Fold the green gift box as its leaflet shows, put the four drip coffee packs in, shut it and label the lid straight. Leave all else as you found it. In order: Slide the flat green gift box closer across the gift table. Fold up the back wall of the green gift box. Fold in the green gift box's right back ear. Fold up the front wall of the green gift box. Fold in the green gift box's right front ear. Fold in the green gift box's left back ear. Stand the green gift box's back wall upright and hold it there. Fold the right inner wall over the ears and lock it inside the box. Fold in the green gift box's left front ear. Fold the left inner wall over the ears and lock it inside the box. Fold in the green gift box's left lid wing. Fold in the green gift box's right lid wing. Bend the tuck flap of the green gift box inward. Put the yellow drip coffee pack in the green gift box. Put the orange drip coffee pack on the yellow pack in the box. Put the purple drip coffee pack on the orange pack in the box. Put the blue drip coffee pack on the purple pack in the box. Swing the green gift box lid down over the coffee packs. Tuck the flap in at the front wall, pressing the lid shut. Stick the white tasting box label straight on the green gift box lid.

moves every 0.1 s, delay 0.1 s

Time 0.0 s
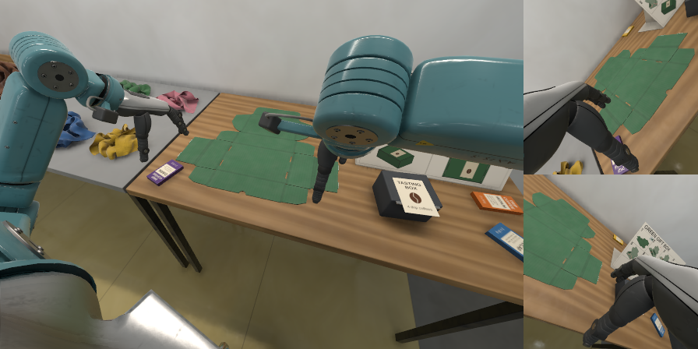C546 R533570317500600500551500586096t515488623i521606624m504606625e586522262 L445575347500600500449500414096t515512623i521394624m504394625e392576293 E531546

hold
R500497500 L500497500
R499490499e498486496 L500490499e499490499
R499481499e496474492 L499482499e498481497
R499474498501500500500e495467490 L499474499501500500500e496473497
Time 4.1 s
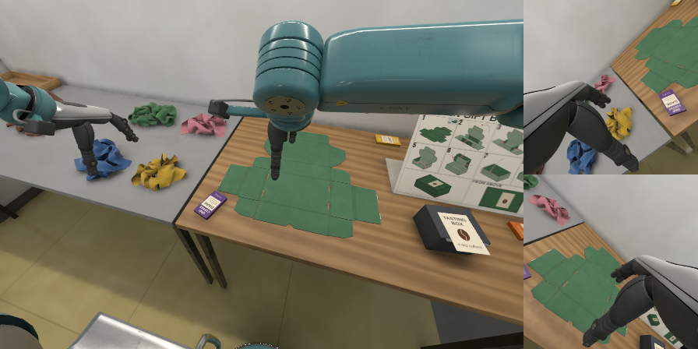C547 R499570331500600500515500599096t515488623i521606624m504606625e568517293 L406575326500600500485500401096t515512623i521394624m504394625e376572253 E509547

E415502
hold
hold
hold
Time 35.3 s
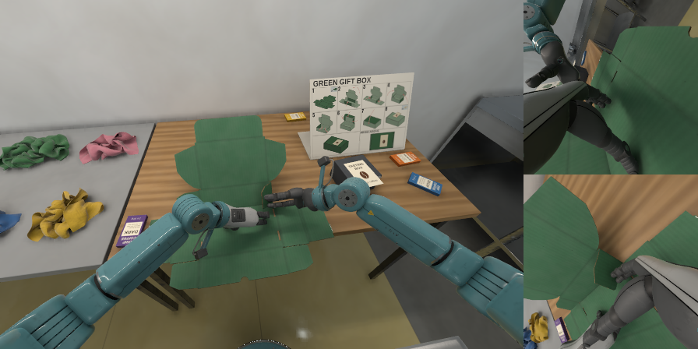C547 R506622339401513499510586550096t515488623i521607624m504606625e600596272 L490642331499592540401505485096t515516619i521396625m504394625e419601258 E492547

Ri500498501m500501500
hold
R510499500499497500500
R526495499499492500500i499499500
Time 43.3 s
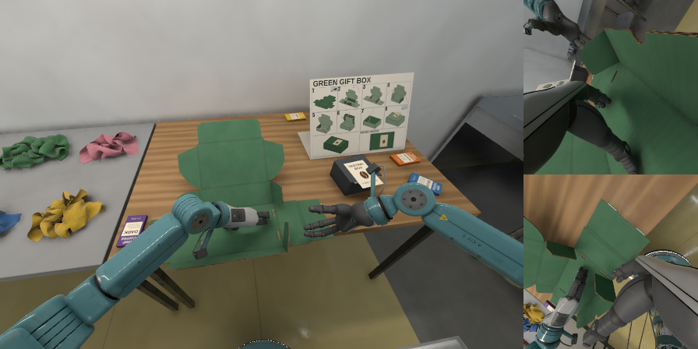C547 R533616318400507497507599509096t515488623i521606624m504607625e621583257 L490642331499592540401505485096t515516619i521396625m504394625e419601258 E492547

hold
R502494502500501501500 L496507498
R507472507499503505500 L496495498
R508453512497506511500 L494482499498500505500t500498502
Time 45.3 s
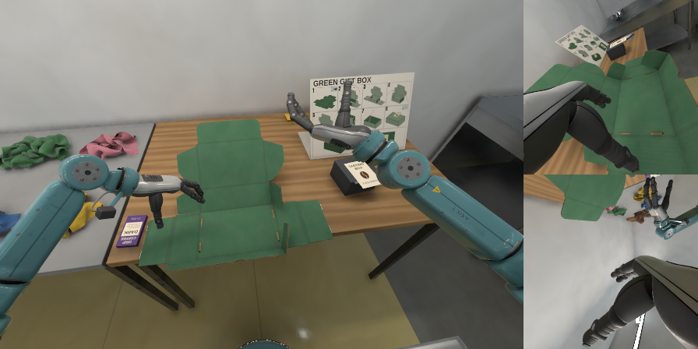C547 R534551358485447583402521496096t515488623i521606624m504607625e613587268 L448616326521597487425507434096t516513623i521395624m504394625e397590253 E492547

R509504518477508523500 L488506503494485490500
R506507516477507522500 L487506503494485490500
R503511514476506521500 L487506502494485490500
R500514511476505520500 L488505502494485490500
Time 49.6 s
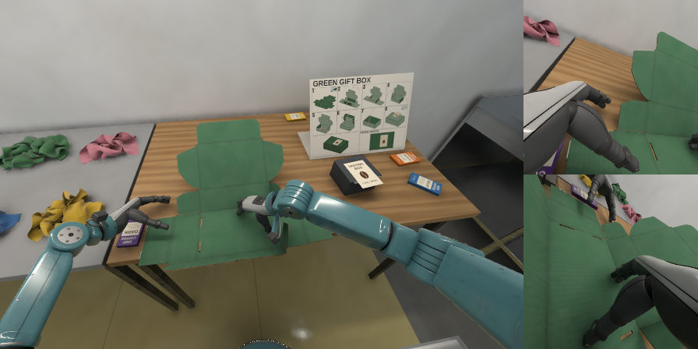C547 R496642332497600503420496559096t515487623i521606624m504605626e583595286 L428635337585549520532483407096t516513623i521395624m504394625e406605233 E492547

R502511499497499497500
hold
Rt500502501m500506500
Rm500507500
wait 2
Rm501507499
hold
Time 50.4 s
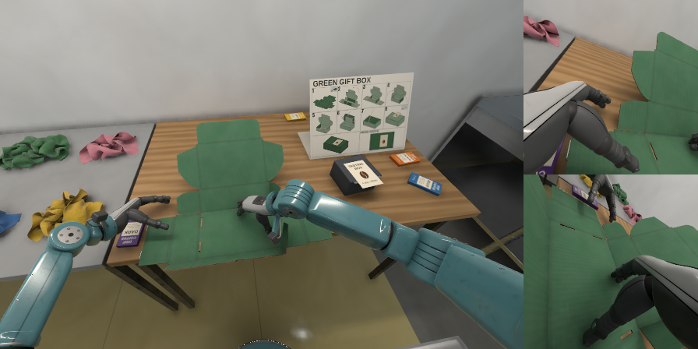C547 R496642332497600502419496559096t516488623i521606624m504606626e583595286 L428635337585549520532483407096t516513623i521395624m504394625e406605233 E492547

hold
hold
Rm500503500
Rm500501501 L502501501
Rm500499501 L517501500
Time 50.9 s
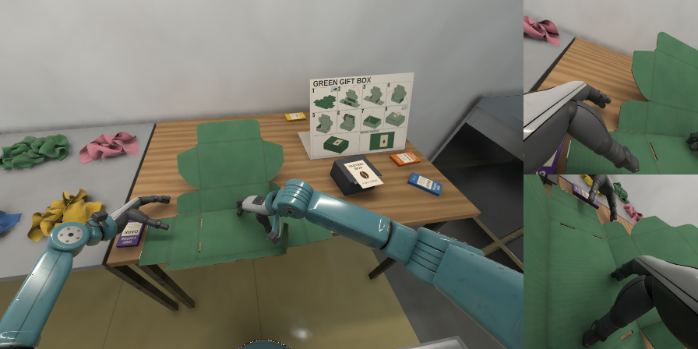C547 R496642332498600502419498559096t515487623i521606624m505611624e582595286 L428635337585549520532483407096t516513623i521395624m504394625e406605233 E492547

Rt500503501m500498501 L532501496499501500500
Rm500497501 L534495488499503501500
Rm499496502 L528488480499506503500
Rm499495502 L526485476498509506500
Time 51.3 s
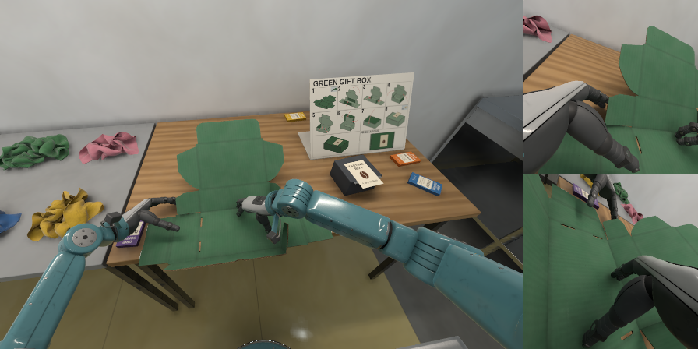C547 R496642332498600502419498559096t515487623i521606624m504611624e582595286 L439633333585550518530483406096t516513623i521394624m504394625e408606228 E492547

Rm500494502 L529486479498512508500
Rt500504501m500493502 L533491488498512509500
Rm500492502 L536497498498510509500
Rm500492502 L535505507498506508500
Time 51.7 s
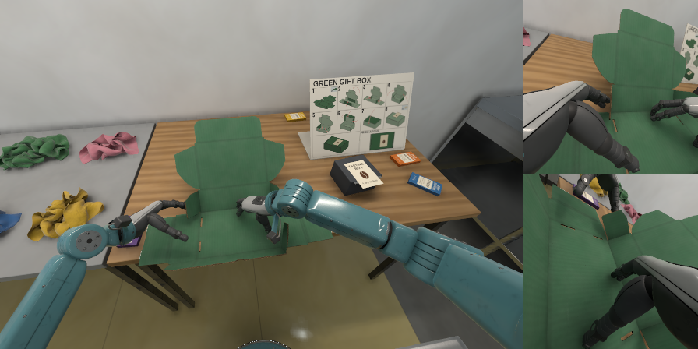C547 R496642332498600502419497558096t515487623i521606624m504611624e582595286 L452629326580560504518483403096t516513623i521394624m504394625e407606230 E492547

Rt500505501m500491502 L530509512499503506500
Rm500490502 L518508509499502503500
Rt500506502m500489502 L503503503500500500500
L483496496501496495500
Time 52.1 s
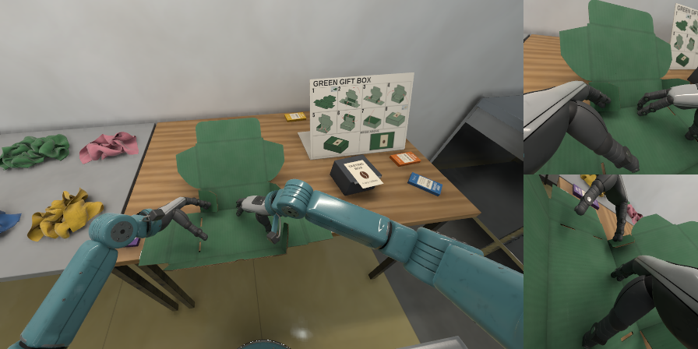C547 R496642332498600502419497558096t515486622i521606624m504611624e582595286 L461632328575566500515483403096t516513623i521395624m504394625e411607234 E492547

Rt500507502m500488503 L468491492502492490500
Rm500487503 L462496500502490488500
Rt500508502m500486503 L466506513502490489500
L482516526502491492500
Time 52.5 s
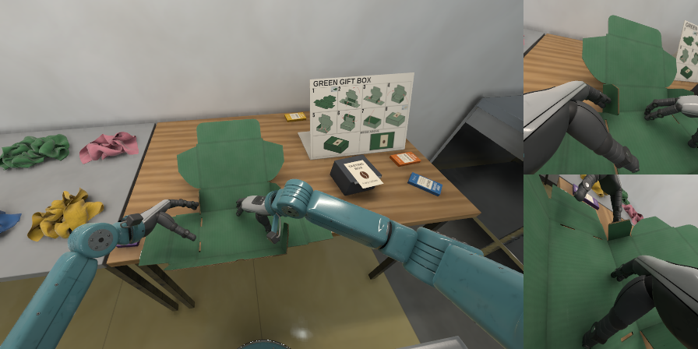C547 R496642332498600502419497558096t515486622i521606624m504610625e582595287 L450629328583555510523483404096t516513623i521395624m505394625e408606228 E492547

Rt500509503m500485503 L499520531502492495500
Rt501510503m501484503 L515514525501497497500
Rt501511503 L522505515501501499500
Rm500483502 L521501503505503501500
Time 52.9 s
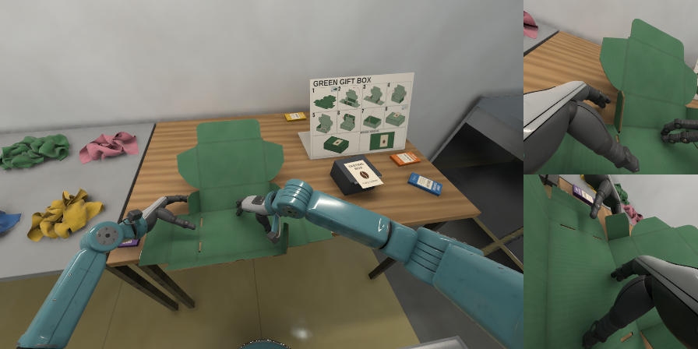C547 R496642332498600502419497558096t515487623i521606624m504609625e582595286 L450635338586549517529483406096t516513623i521395624m505394625e414608235 E492547

Rm500484502 L515501495510504501500
Rm500484502 L511503490514504501500
Rt500510502 L508506489516504501500
Rm501485502 L507510488517504501500i502502501
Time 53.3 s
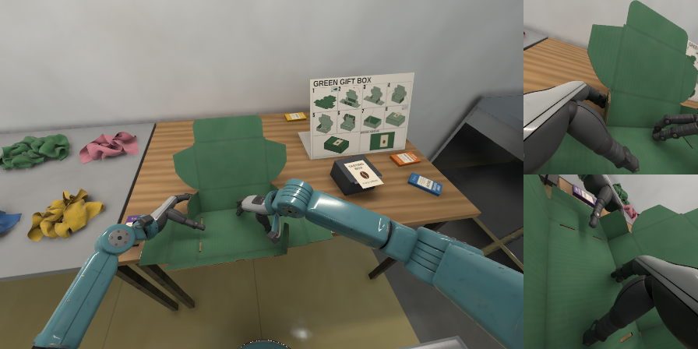C547 R496642332498600502419497558096t515489623i521606624m504606625e583595286 L455635337585547521525498403096t516513623i520392623m505394625e416610230 E492547

Rm501486502 L507514488517504501500i502504501
L505516492512503500500i502505502
R504507498e501498502 L504516495507502500500
R505488497e505492506 L502511498i500505502
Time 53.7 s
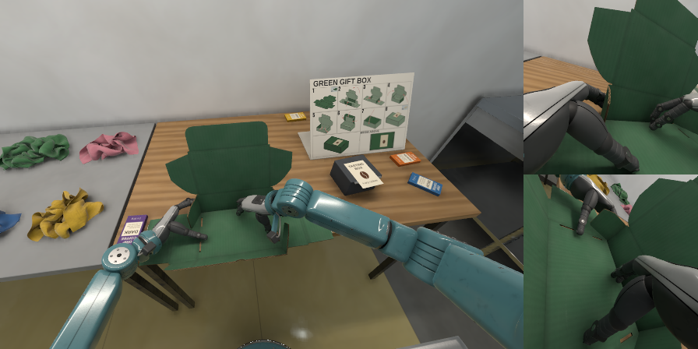C547 R496642332498600502419497558096t515490623i521606624m504606625e582595286 L456640334586543527522517404096t516513623i522392623m505394625e421612227 E492547

R508465498498501498500t501508502m500488502 Lt495499500i500506502
R512446499497504502500t500498500m500501500 L502505498t490499500
R519444498495508507500t500492498m500511498 Lt488498500
R529454497493514513500t500491498m500512498 Lt486498500i499503501
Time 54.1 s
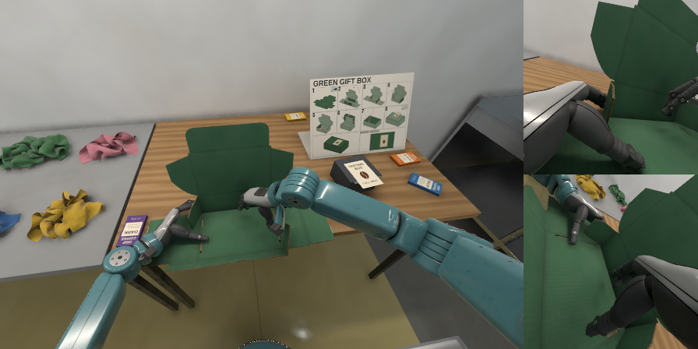C547 R500626331497600499421498562090t516496625i521606624m504596627e589589289 L457641333586542527521518404096t524513623i522395624m505394625e422612227 E492547

R537467495491519518500 Lt485498500
R537484490490522521500t500497499 Lt484497500i499502501
R533497484492524522500 Lt483497499
R528507478493525521500 Lt481497499
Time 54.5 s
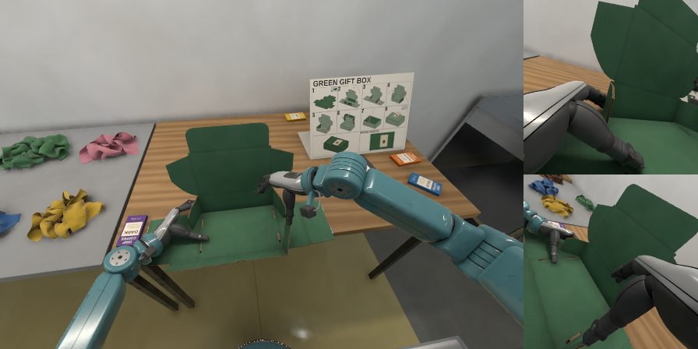C547 R512615328474596492439490579096t516488623i521606624m504606625e602588281 L457641333587542527522518404096t523513623i521394624m505394625e422612227 E492547

R526512475494525521500 Lt482497499
R524514475495525520500 Lt480496499
R523514475495525520500 Lt479496498
R523514474495525521500 Lt478495498
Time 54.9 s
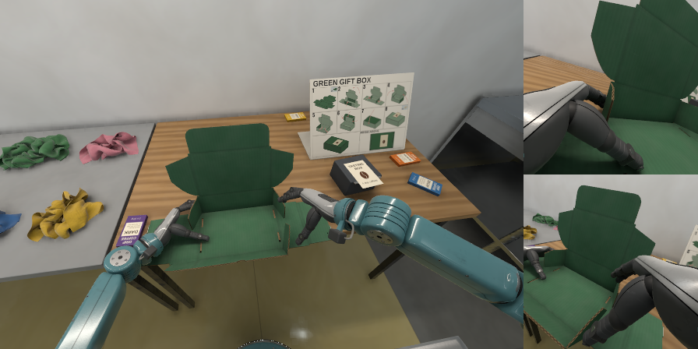C547 R523618318441581501480484597096t516488623i521606624m504606625e616592248 L457641333587542527522517404096t521513623i521394624m505394625e422612227 E492547

R523516473495525521500 Lt478495498i501503501
R522521472496522521500 Lt477495498
R521528472498518521500 Lt480495498
R518537473501511520500 Lt482495499
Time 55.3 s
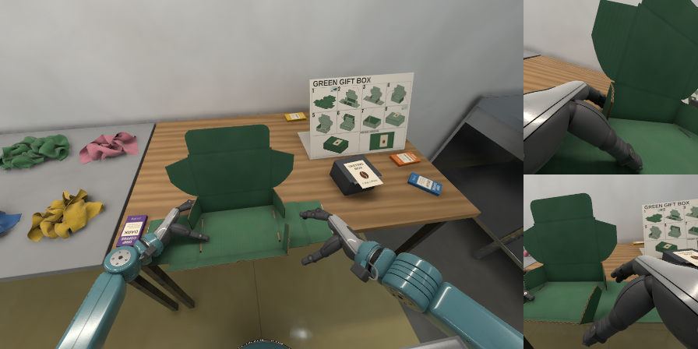C547 R531624308422560519516490598096t516488623i521606624m504606625e610593215 L457641334587541528523517404096t520513623i521395625m505394625e422612227 E492547

R515543474505505519500 Lt483495499
R512546477508502518500 Lt484495499
R510548481509501518500 Lt485496499i501501500
R504548493508500516500 Lt485496499
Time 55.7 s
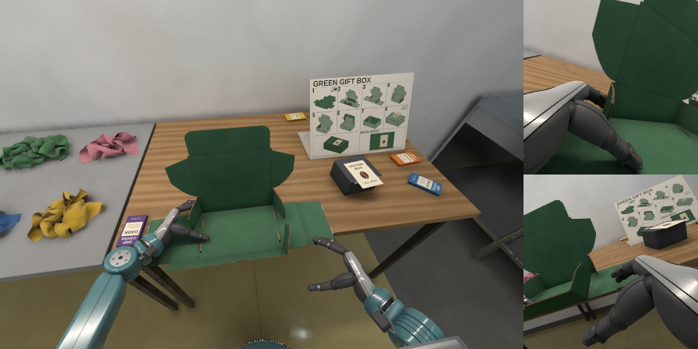C547 R537641297411536529527488596096t516488623i521606624m504606625e605594209 L457641333587542528523517404096t521513623i521395625m505394625e422612227 E492547

R498545507507500513500 Lt486496499
R492527521504500509500 Lt488496500
R489509527502500505500 Lt489496500i500499500
R492500519 Lt490496500
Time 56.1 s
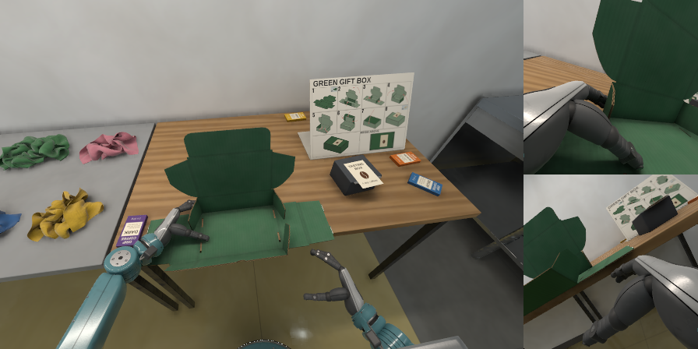C547 R536655301407517531529485594096t516488623i521606624m504606625e597604221 L457641333586542528523517404096t522513622i522396625m505394625e422612227 E492547

R497500508500500500500 Lt491497500
hold
hold
hold
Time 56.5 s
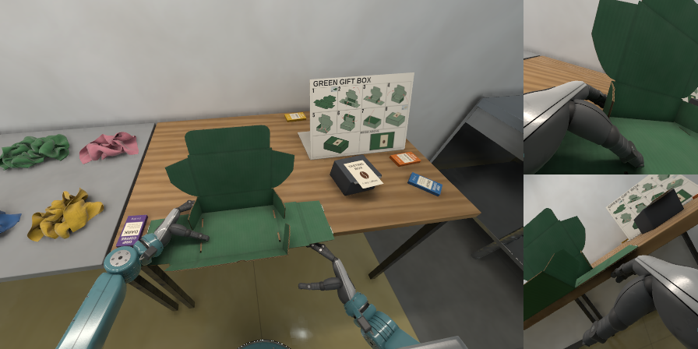C547 R534654305406516531529485594096t516488623i521606624m504606625e597605222 L457641333586542527522518404096t524512622i522394624m505394625e422612227 E492547

Li499500500
hold
R500500499
hold
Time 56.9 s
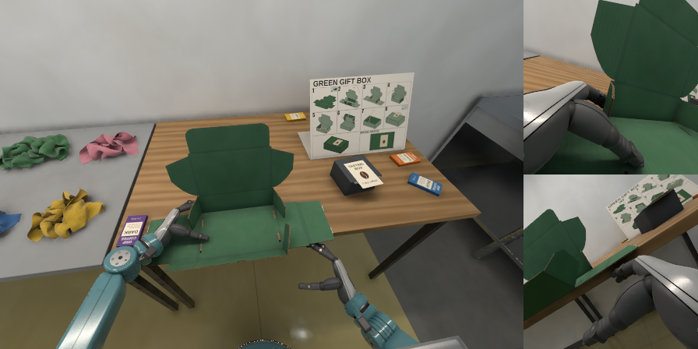C547 R534654305406516531529485594096t516488623i521606624m504606625e597605222 L457641333587542527521518404096t524512622i521393624m505394625e422612227 E492547

hold
Li500502501
hold
Lt490497499i501503501
Lt490496500
hold
